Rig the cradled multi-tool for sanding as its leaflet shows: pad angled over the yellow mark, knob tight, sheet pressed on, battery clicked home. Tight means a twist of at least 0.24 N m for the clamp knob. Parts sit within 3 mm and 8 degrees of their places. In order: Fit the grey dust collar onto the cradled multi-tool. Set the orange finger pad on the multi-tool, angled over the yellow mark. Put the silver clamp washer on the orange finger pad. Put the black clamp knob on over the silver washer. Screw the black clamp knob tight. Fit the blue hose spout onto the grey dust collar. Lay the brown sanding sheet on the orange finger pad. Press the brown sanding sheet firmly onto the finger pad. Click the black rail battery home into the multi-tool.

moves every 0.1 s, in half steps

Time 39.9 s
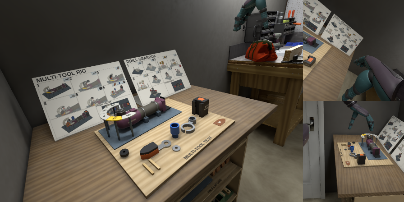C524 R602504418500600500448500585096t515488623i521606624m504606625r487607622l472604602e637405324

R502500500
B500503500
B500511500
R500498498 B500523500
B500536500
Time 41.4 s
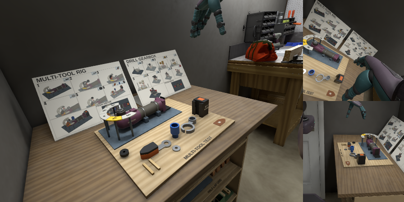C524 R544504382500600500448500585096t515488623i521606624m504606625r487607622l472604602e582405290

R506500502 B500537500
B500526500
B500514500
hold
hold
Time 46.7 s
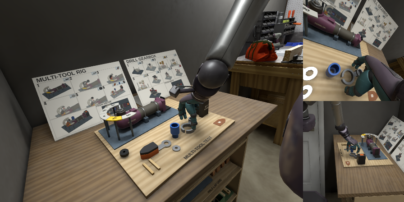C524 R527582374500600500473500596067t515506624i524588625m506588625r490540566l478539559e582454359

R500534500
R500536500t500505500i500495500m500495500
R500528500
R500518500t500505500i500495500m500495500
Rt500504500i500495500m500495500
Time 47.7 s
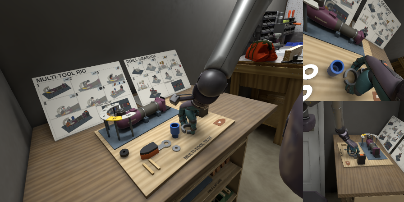C524 R527588374500600500473500596051t515512625i524577626m506578626r490540566l479539559e581461361

Rt501524496i499492498m500492497r500500497
R500496498t501524495i499490498m500490497r500500497l501500497
R500476498t501524495i499487498m500487497r500500497
R496450498500502500500t501523496r500500497l500500498
R488416500r500500497l500500498e493418460
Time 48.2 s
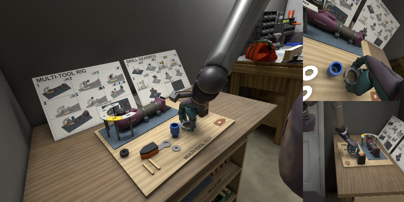C524 R527584374500600500474500596048t515515624i524577625m506578625r490540561l479540555e581458360

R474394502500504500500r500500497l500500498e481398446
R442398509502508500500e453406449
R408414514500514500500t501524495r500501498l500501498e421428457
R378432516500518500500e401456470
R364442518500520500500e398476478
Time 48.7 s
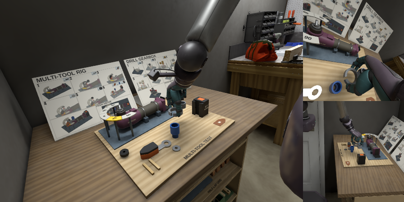C524 R513567377500600500481500598048t515514624i524577625m506578625r491540558l479541553e572443352

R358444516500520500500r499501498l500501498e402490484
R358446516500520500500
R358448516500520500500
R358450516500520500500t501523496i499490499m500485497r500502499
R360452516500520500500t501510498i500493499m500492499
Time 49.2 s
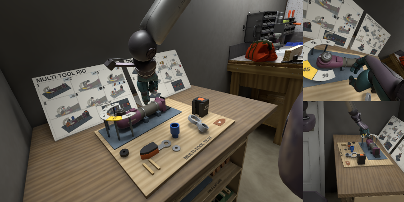C524 R486558381500600500494500600011t516538620i523564623m506564622r490542556l478541551e554442350

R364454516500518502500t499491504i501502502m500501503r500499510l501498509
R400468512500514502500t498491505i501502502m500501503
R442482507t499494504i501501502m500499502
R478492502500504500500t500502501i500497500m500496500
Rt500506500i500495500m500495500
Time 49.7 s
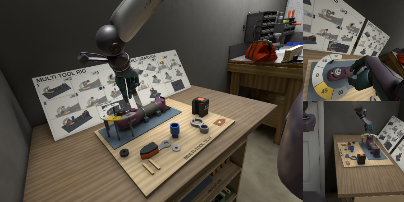C524 R470553383500600500502500600014t515533624i524563625m506561625r490540566l479539560e543447349

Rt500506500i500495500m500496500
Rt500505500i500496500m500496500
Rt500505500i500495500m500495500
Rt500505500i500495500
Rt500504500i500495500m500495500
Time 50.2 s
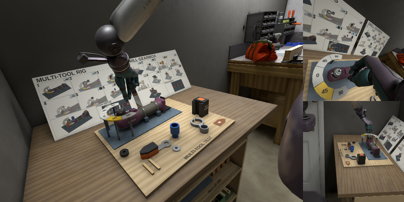C524 R470553383500600500502500600000t515541625i524555626m506554625r490540566l479539560e542447349

R510502500500506500500t500487500i500510500m500512500
R526508500500520500500t500473500i500520500m500523500
R550518499500542500500t500467499i500525500m500528500
R576528499500564500500i500523500m500522500
R596536498500580500500
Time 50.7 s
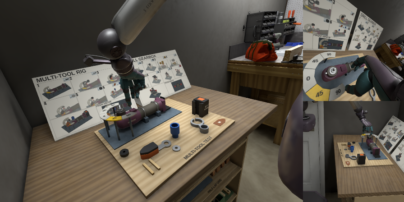C524 R477556382500600500523500597061t515508624i524584626m506585625r490540566l479539560e542448349

R608540498500592500500
R614544498500596500500
R616544500500600500500
R618546500500600498500
R616544498500600498500t500500501
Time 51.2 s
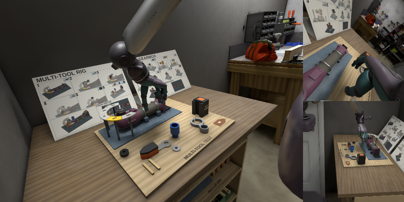C524 R498564383499600500577500564067t515506624i524588626m506588625r490540566l479539560e542452352

R616544498500598498500
R616544498500598500500
R616544498500598500500
R616546500500600500500
R616546498500600500500
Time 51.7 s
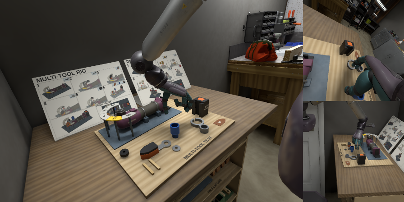C524 R520573383500600500600500505067t515506625i524588626m506588625r490540566l479539560e550458357

R614544498500598500500
R606540498500590500500
R588534499500576500500
R564524499498556500500
R540514499498536500500
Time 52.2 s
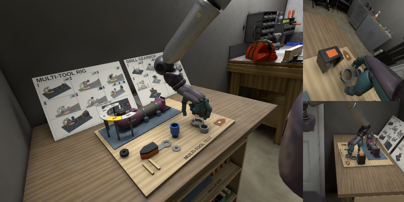C524 R537580383500600500589500454067t515506625i524588626m506588625r490540566l479539560e562464362

R522508498
hold
hold
hold
hold
R500512500
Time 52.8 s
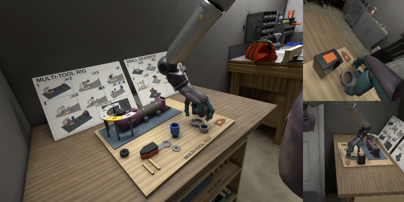C524 R539581382500600500586500449067t515506625i524588626m506588625r490540566l479539560e564465363

R500524500
R500536500
R500540498t500503500i500496500m500495500
R500532498
Rt500503500i500496500m500495500
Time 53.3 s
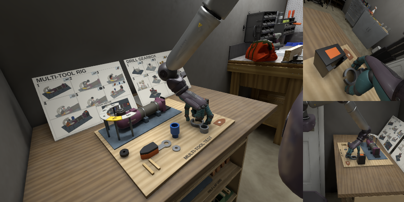C524 R538587382500600500586500449060t515508625i524584626m506583625r490540566l479539560e563470364

R502508498502500500500t500503500i500496500m500495500
Rt500503500i500496500m500495500
Rt500503500i500495500m500495500
Rt500503500i500495500m500495500
Rt499499500i500495500m500499500
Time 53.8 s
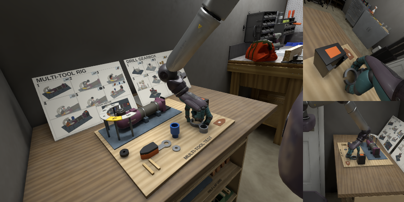C524 R538588382500600500586500449052t516511625i524578626m506577626r490540566l479539560e563470364

Ri500494500m500501500
Rt500505499i499498499m500497499
R500496498500498500500t501516498i499495499m500493498r500500498l500500498
R494480498500494500500t502525496i499491498m500489497r500500497
R482460498500486500500t502524496i499489498m500489497r500500497l501500497
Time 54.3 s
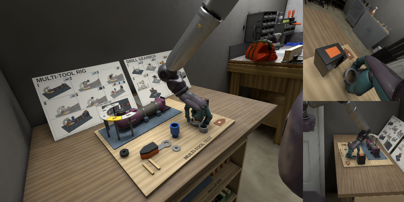C524 R538587382500600500587500450048t515513624i524576625m506576625r490540564l479539558e563470364

R452444501500464500500t502524496i499487498m500487497r500500497
R420438499500440500500r500500497l501500498
R394436502500420500500r500500497l500500498
R380438500500410498500r500500497l500500498
R374438500500406498500
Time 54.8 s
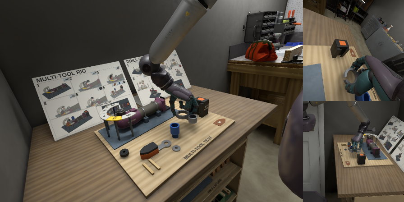C524 R522576383500600500600500490048t516513624i524575625m507576625r490540560l479540554e553463360

R372440500500404500500t501525496r500501497l500501498
R372440500500404500500
R374442500500404500500
R374442502502404500500r500501499l500501498
R374442502502404500500
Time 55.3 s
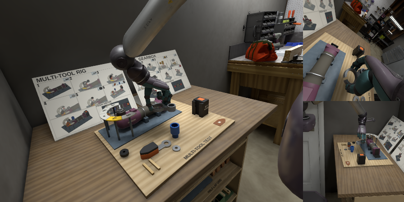C524 R497565384500600500586500551048t516513624i524575625m507576625r490542557l478541552e541457354

R374440502500404500500
R374440500500404500500r499501499
R374442500500404500500
R376450500500406502500
R382476502502410502500
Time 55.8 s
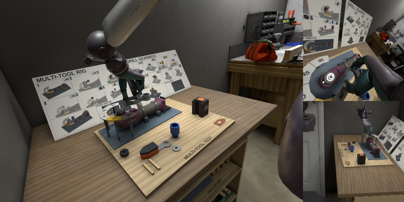C524 R473555384501600500539500592048t516513624i524575625m507576625r490542556l478541551e536452349

R394508502502418502500
R424538501502440500500
R454552501500462500500
R480544500
R494530500500492502500
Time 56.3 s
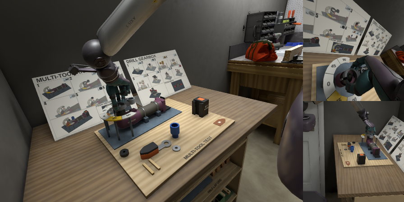C524 R460561384501600500507500600048t516513624i524575625m507576625r490542556l478541551e532457349

hold
hold
hold
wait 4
R506498500
hold
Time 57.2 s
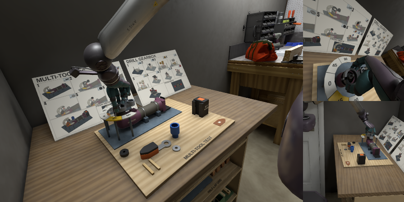C524 R460562384500600500506500600048t516513624i524575625m507576625r490542556l478541551e532458349

hold
hold
Rt502525496
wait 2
R502502500500500498500
R500508502500500496500
R500516502
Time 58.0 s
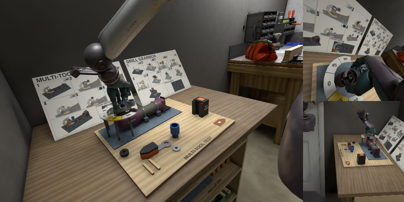C524 R460563385501600500506500600048t516513624i524575625m507576625r490542556l478541551e532458349

R500524502
R502528500
R502530500
R502522498
hold
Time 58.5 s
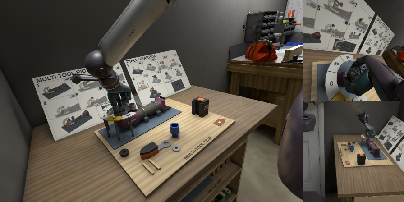C524 R460568385502600500507500600048t516513624i524575625m507576625r490542556l478541551e530462350

hold
R504500500
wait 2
Rt501513499i499494499m499493498
R502498498t500501500i500500501m500499500
Rt500498500i500502500m500502500
R502496498t500496500i500504500m501504500
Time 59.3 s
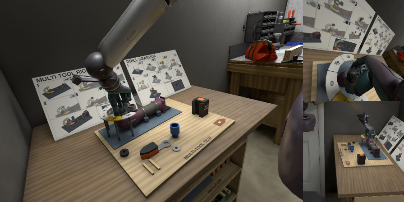C524 R460568385502600500506500600051t516511624i524577626m506577625r490542556l478541551e530462350

R502486496t500492500i500511499m500511500r500499502l500499501
R504474494t499494500r501497503l501497503
R504460496500500502500t499499500m500506500r500499506l501498505
R504456496500500504500i499501500m500501500r500499504
R504462500t500502500l500500502
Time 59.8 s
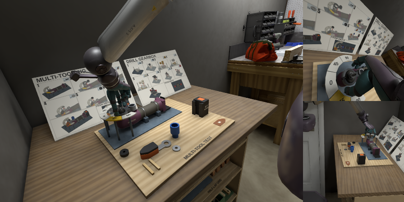C524 R460564384501600500506500600067t515505624i524587625m507587625r490540562l479539556e531459349

Rr500500502l500500502
Rt500501500r500500502
Rr500500502l501500502
Rr500500502l501500502
Rr500500502
R504496498t500505500i500495500m500495500
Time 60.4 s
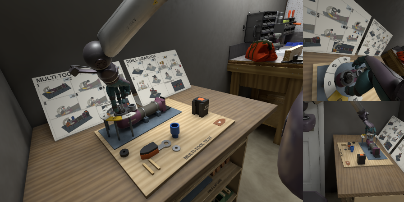C524 R460561384500600500506500600065t515507624i523587625m507587625r490540565l479539559e532457349

R508482492500496502500r500500501
R518464482500492502500t500505500i500495500m500495500
R535454459500480500500t500504500i500495500m500495500
R555456437500468500500t500504500
R571478415500458500500i500498500m500498500e568432489
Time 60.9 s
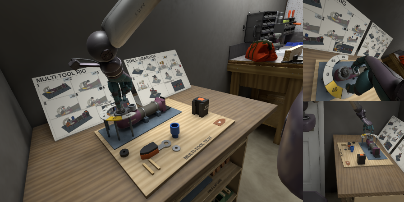C524 R465555378500600501496499600050t515514624i523578625m507579625r490540566l479539559e537450348

R582502403500452500500t500513498i500494499m500494498r500500498l500501499
R586524397498448500500t500504500i500498500m500497500r500501500l500501500
R586540397498448500500t500498500i500501500m500501500r500500501l500500501
R582558403498452500500
R574576409498456500500e522524528
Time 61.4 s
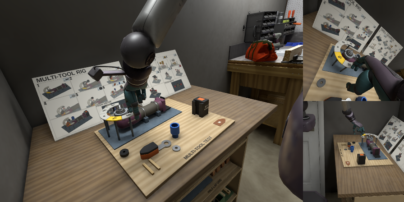C524 R480561360500600501464499593046t515517624i523578625m507578625r490540566l479539560e548441346

R567590419498460500500e513554542
R559596429498464500500e507572550
R547586441500472500500e501572546
R535568455500478500500
R523544470
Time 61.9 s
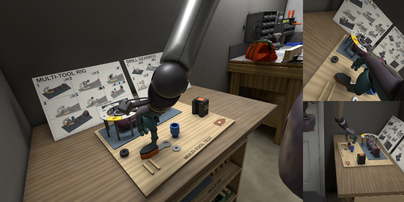C524 R490577348500600500446500584047t515516624i523578625m507578625r490540566l479539560e549452354

R516524482500492500500
R508512492
hold
hold
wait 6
R500510498
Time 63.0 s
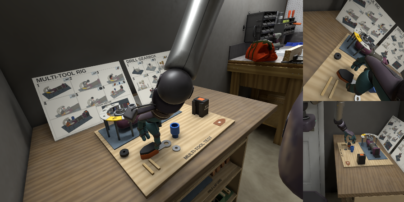C524 R491580346500600500444500583047t515516624i523578625m507578625r490540566l479539560e549456356

R500524498
R500534498
R502538498t500505500i500496500m500495500
R502528500
R504518498i500496500m500495500
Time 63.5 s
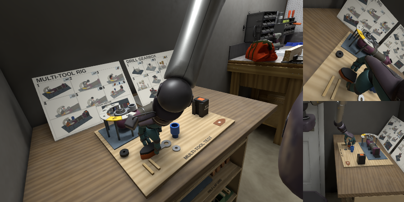C524 R490585346500600500444500583040t515519624i523575625m507574625r490540566l479539560e547461358

R502508500t500504500i500496500m500496500
Ri500496500m500496500
Rt500503500i500496500m500496500
Rt500504500i500496500m500496500
Ri500496500m500496500
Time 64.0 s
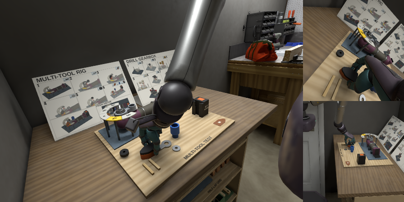C524 R490586346500600500444500583030t515523624i523569625m507569625r490540566l479539560e546462358

Rt500499500i500496500m500501500
Rt500507499i500498500m500497499r500500499l500500499
Rt501521494i499493498m499491497r500500497l500500498
Rt503533488i498487496m499485494l501500497
R502494500t504534487i498484495m499484493r500500497
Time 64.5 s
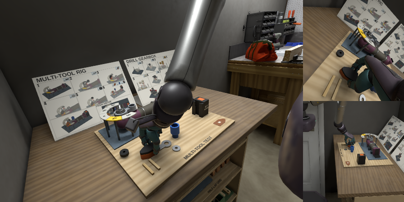C524 R490586346500600500444500583027t515526624i523568625m506568625r490540564l479539558e546462358

R498476502500496502500i498483494m499482493r500500497l501501497
R490452508500492502500r500500497e518454486
R474422518500478502500r500500497l500500498e528420472
R457400533500464500500t503534487r500500497l500500498e533396455
R441386543500450500500
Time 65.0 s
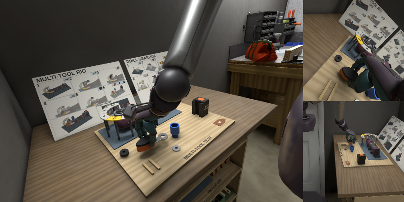C524 R487577349500600500437500577026t516526624i523567625m506566625r490540560l479540554e550453355

R431382551500442500500m500484493r500501498l500501498
R419386557500434500500
R411396564500428500500
R401410570500420502500r500501498l500501499
R397428572500418502500
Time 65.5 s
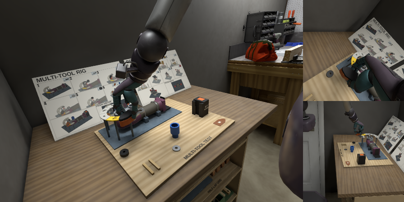C524 R472558360501600500410501544026t516526624i523567625m506567625r490541557l478541552e548434340

R413458561500428502500
R437488545500444500500r499502499
R462506527500466500500
R482508514500482502500
R492504504500492502500
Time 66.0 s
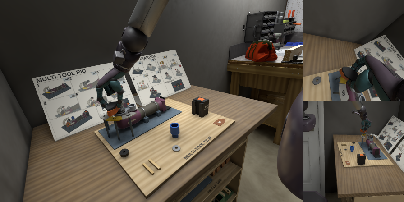C524 R459554369500600500401500510026t516526624i523567625m506567625r490543556l478542551e539437339

hold
hold
hold
hold
R502504498500498498500
R502510496502494496500
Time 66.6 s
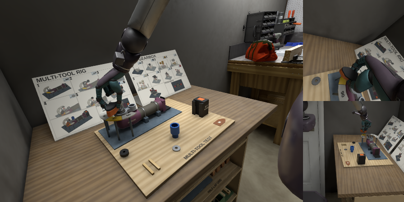C524 R458554369500600500400500509026t516526624i523567625m506567625r490543556l478542551e539438340

R502520496
R502524498
R504524500
R504520500
R502514498
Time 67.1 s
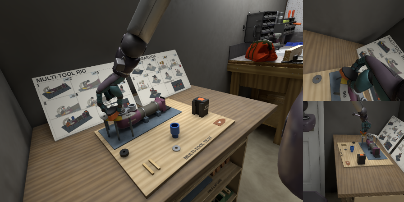C524 R458559369502600501400502506026t516526624i523567625m506567625r490543556l478542551e537441341

R502508498t502534486
R502506498
R506504498
R504502500498500500500
R504502500
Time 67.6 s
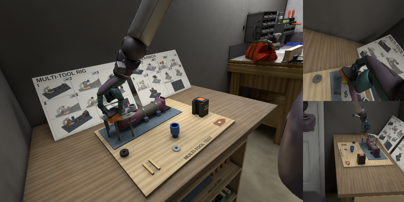C524 R458560369502600501400502506026t515526624i523567625m506567625r490543556l478542551e538442342

R502502502496500500500
R502502502494500500500
hold
hold
R504498500
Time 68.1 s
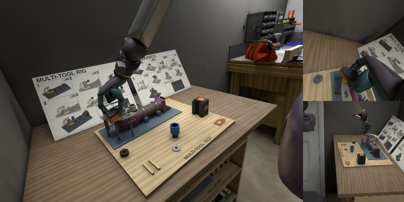C524 R458561369502600498400502506026t515526624i523567625m506567625r490543556l478542551e537443343

hold
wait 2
Rt501526491i499488496m499487495
R502496500t500509498i500496499m500496499
Rt500499500i500501500m500501500
R504494500t500497500i500503500m500503500
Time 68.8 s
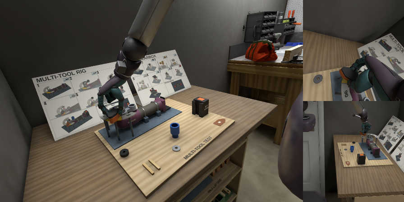C524 R458561369502600498400502506029t515524624i523568625m506568625r490543556l478542551e537443343

R504480500t500496500i500505500m500505500
R504462498502500502500t500492500i500509500m500508500r500498504l500499502
R504444498504500504500t500494500i500505500m500505500r500499503l501498506
R504436498t500498500r500498507l500499504
R504448498i500499500r500500504
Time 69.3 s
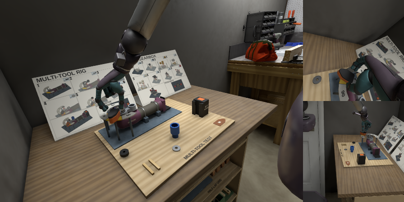C524 R459554369500600499400500506044t515517624i523576625m506575625r490541560l478540556e539438340

Rr500500504l500500502
Rr500500502
Rr500500502
Rl501500501
Rr500499501l501500501
hold
Rt500497501i500505502m500496498
